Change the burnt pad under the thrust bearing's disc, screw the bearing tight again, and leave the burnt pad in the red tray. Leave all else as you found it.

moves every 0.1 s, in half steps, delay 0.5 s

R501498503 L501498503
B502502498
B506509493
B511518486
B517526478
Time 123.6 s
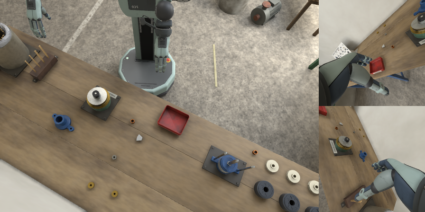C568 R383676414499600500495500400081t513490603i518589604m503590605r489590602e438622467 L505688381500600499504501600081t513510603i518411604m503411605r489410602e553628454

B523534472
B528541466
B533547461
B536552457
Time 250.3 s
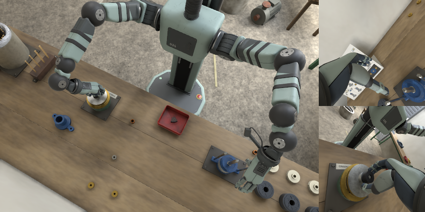C568 R430722357500600500593500537036t513515604i520563605m505564605r492534555e442655408 L578689265500600500548500588081t513510603i518411604m503411605r489410602e612644350

R498500504500578500500t502525492i498489496m499488495r500500498
R498498504500604500500t506540481i497480493m499479491
R500498504500614500500t506539480i497480492m499480490r500500497
R501496503500614500500t506539480i497478492m500479490
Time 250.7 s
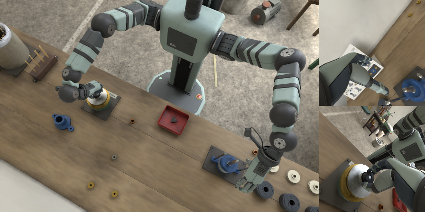C568 R431722357500600500555500583027t513519604i520558605m505558605r492534555e451658399 L578689265500600500548500588081t513510603i518411604m503411605r489410602e612644350

R502496501500614500500t504534484i498481493m500481491r500500498
R502496501500614500500t503528488i499485495m499484494r500500498
R499496502498614499500t504522492i498490497m496487495r500500498
R500494500497614501500t504516495i497494498m499490497r500500498e464504603
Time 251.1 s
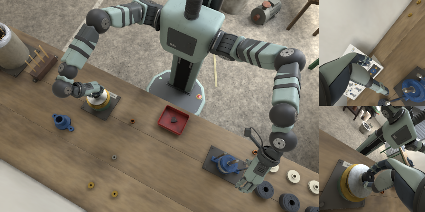C568 R430723357500600500588500548022t512522604i520556605m505557605r492534554e444657406 L578689265500600500548500588081t513510603i518411604m503411605r489410602e612644350

R498494499499614502500t504510498i498496499m500493498r500500498
R498496499500616500500t502509498i499496499m500494498r500501498
R498496499500616500500t501507498i499496499r500501498
R499496502500616500500t500505499i499497500m500495499
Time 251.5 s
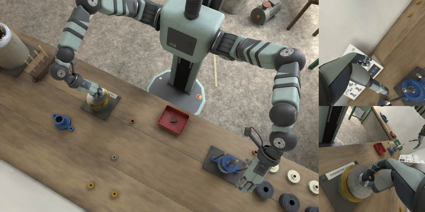C568 R430723357500600501595500468021t511522604i521555605m506557605r492534551e433652426 L578689265500600500548500588081t513510603i518411604m503411605r489410602e612644350

R499498502500614500500t500508498i499495499m500494498r500501499
R499498502498616499500t501514497i499492498m499491497e539456444
R499500502500616500500t501516496i499491497m499489496r500501500
R499500502500608500500t501510498i499495499m500494498
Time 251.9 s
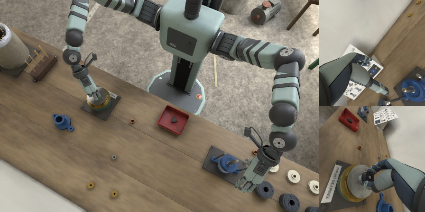C568 R431723357500600501530501405023t513521604i520556605m506557605r492534549e428651447 L578689265500600500548500588081t513510603i518411604m503411605r489410602e612644350

R499500502499586502500t500501500i499500500m501499500
R498500504498552499500t500499500i500501500m500501500r500499500
R498500504498508499500i500502500m500501500
R497500505500464500500t500499500i500502500m500501500
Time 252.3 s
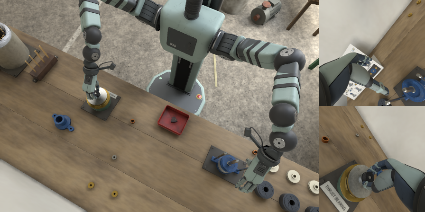C568 R431723357501600501450501413023t513521604i520556605m505557606r492535547e436642438 L578689265500600500548500588081t513510603i518411604m503411605r489410602e612644350

R497498505500424500500t500499500i500502500m500502500e440530575
R498496504500396500500t500496500i500504500m500505500
R498498504500386500500t500494500i500506500m500506500r500499503
R499498502499384502500t500495500m500504500r500499505
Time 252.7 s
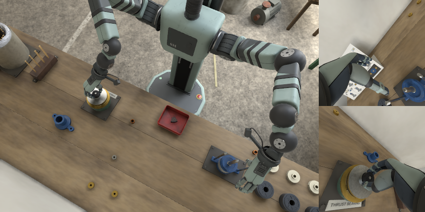C568 R431723357500600500414500449025t513520604i520557605m506558606r492535548e444638427 L578689264500600500548500588081t513510603i518411604m503411605r489410602e612644350

R500496500497384501500t500499500
R500498500497384501500r500500505
R499498502499384502500
R501500503500384500500t499500500
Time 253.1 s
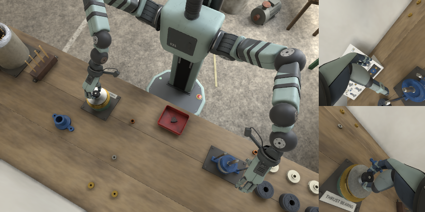C568 R431723357500600501446501416030t513518604i520559605m506561606r492535547e435643439 L578689265500600500548500588081t513510603i518411604m503411605r489410602e612644350

R503500504500384500500
R503500504500386500500
R503500504500384500500
R503500504500386500500
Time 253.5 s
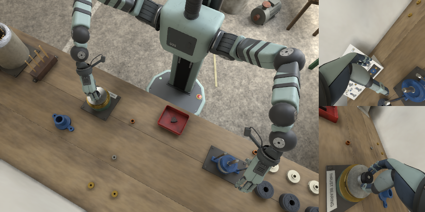C568 R430723357500600500527500404038t513514604i520564605m506565606r492534553e428652447 L578689265500600500548500588081t513510603i518411604m503411605r489410602e612644350

R503500504500386500500
R503500504500384500500t500503500i500497500m500496500
R502500505500386500500t500505500i500495500m500494500
R502500505502396501500t500505500i500494500m500494500e556520432
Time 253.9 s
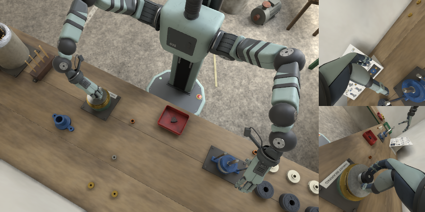C568 R430723357500600500590500456038t512514604i520564605m506565606r492534555e432652430 L578689265500600500548500588081t513510603i518411604m503411605r489410602e612644350

R502500505502416501500t500505500i500494500m500495500
R501500503500442500500t500504500m500499499
R498500504498472499500t501517495i499492497m499491496
R497500505t504535485i497483494m499482492r500500498
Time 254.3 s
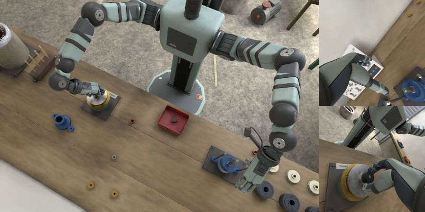C568 R430723357500600500593500537036t512515604i520564605m506564606r492534555e442656408 L578689265500600500548500588081t513510603i518411604m503411605r489410602e612644350

R497500505500500500500t505540479i497479492m499479490
Rt505534484i498482494m499481492r500500497
Rt506535483i498481493m499480491
Rt505530487i497484495m499483493r500500498
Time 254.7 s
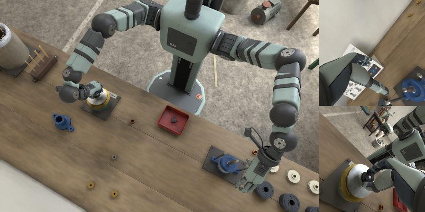C568 R431723357500600501552499586025t513520605i520558606m506558605r492534555e452658398 L578689265500600500548500588081t513510603i518411604m503411605r489410602e613644350

Rt505523491i497488496m500486495r500500498
Rt505517495i498491498m500490497r500500498
Rt505512497i499494499m501492498r500500498
Rt504510498i499495499m501493498r500501498
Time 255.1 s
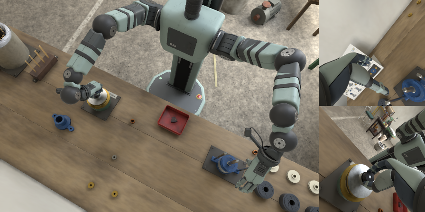C568 R431723357500600501550499586022t511523604i520556605m505558605r492534553e452658398 L578689265500600500548500588081t513510603i518411604m503411605r489410602e613644350

R498500504499508502500t504505499i499497499m501496499r500501498
R498500504499524502500t502500500i500499500m500499500r500501499
R498500504498550499500t503503499i500498499m500497499r500500502
R498500504498582499500t504509498i499495499m500495498
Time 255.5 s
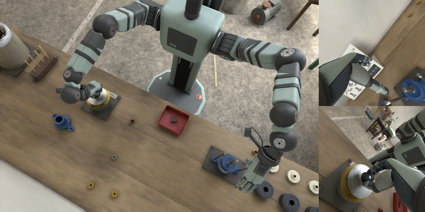C568 R431723357500600501551499586023t511521604i520557605m504557605r492534550e452658398 L578689265500600500548500588081t513510603i518411604m503411605r489410602e613644350

R498498504500606500500t504518496i499492498m500491497
R498498504500614500500t505527490i498487496m499485494r500501500
R500496504500616500500t506534486i498482494m499481492r500501498
R500496504500616500500t506530487i498484494m499482492
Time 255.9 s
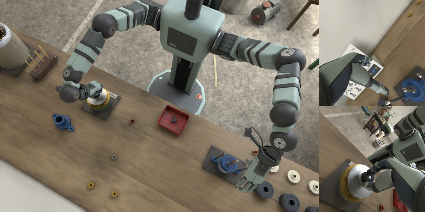C568 R431723357500600501560500580025t511520604i520557605m505558606r492535548e451658399 L578689265500600500548500588081t513510603i518411604m503411605r489410602e613644350

R499496502500616500500t507525491i498487496m499485494r500501498
R499496502500618500500t508517495i498492498m499489496r500501498e453502611
R499496502497602501500t508512497i499495499m499491497
R499496502497574501500t506509498i499496499m499493498
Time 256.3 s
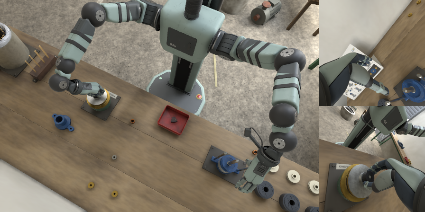C568 R430723357500600501598500518023t511522604i520556605m505558606r492535550e441655410 L578689265500600500548500588081t513510603i518411604m503411605r489410602e612644350

R499496502500550500500t505507499i499496499m500493498
R501496503500540500500t504505499i499496499m500494498r500499501
R501496503500538500500t503506499
R501496503500536500500t502509498i499495498m499493497
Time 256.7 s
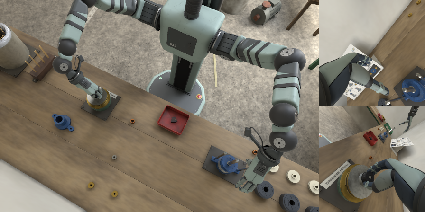C568 R431723357500600501580500439023t511521604i520556605m506558606r492537547e431652432 L578689265500600500548500588081t513510603i518411604m503411605r489410602e612644350

R501496503500550500500t502511497i499494498m499492497
R501496503500582500500t502515496i499491498m500491497
R501496503500606500500t503522493i499488497m500488496e510482503
R501498503500614500500t503527490i498485496m500486494r500500499
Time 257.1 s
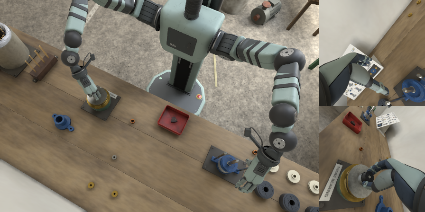C568 R430723357500600500549500413025t513520605i520557606m506558606r492536548e427653444 L578689265500600500548500588081t513510603i518411604m503411605r489410602e612644350

R502498501500614500500t504524491i498487496
R502500501500614500500t505520494i498490497m499487495
R502500501500606500500t503512497i499494498m499493497
R501500503501584498500t501501500i500499500m500499500r500500501
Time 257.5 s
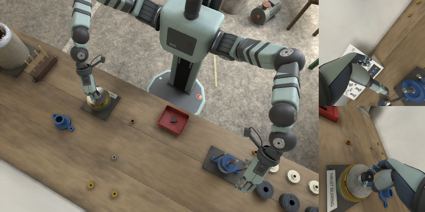C568 R430723357500600501497501400023t513521604i520557605m506557606r492536548e428651448 L578689265500600500548500588081t513510603i518411604m503411605r489410602e612644350

R501500503499550497500t501500500i500501500m500501500
R499498502498506499500t501500500i500501500
R498498504500460500500t501500500i500501500m500501500e468516538
R498498504500420500500t501500500i500501500m500501500
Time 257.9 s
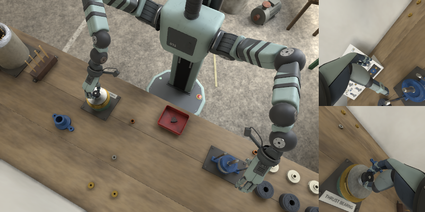C568 R430723357499600500432500426023t511521604i520556605m506558606r492536547e436643437 L578689265500600500548500588081t513510603i518411604m503411605r489410602e612644350

R498498504500398500500t501496500i500505500m500505500
R498498504500390500500t501494500i500507500m499507499r500499503
R499498502500388500500t502507499i499496499m499495498r500498508
R499498502499388502500t504530490i498483496m499482494r500499505
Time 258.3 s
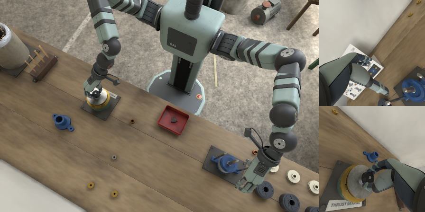C568 R431723357500600500417500444027t510519605i520557605m506559606r492536548e443639427 L578689265500600500548500588081t513510603i518411604m503411605r489410602e612644350

R499498502499398502500t501504500i500497500m500497500r500499504
R502498501497418501500t500505499i500498500m500499500
R501498503497454501500t502529489i498485496m499488496r500500499
R503498504500496500500t506546472i497474490m499477489r500500497e496508496
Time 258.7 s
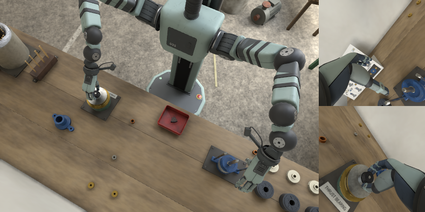C568 R430723357501600501485501401034t512516605i520562605m506563605r492534551e429650447 L578688265500600500548500588081t513510603i518411604m503411605r489410602e612644350

R503498504500540500500t507547468i496473488m499477488
R504500502501580498500t507544472i493474489m502480490r500500498
R509498500500604500500t510535481i488479492m504489496r500500498
R509498500502612501500t512527488i490481493m504492497r500500498
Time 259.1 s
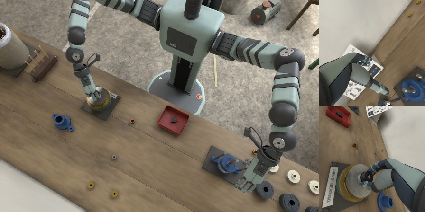C568 R430723357500600500540500408024t514521604i520558605m506558605r492533555e428653446 L578689265500600500548500588081t513510603i518411604m503411605r489410602e612644350

R508500497500614500500t512520492i493483494m504495498r500500498
R509502496501614498500t510513496i496486496m503500500r500500498
R510502494498604499500t504508498i497492498m501500500r500500499e564460395
R510502494498582499500t500502499i501500500m499500500r500500501e556480410
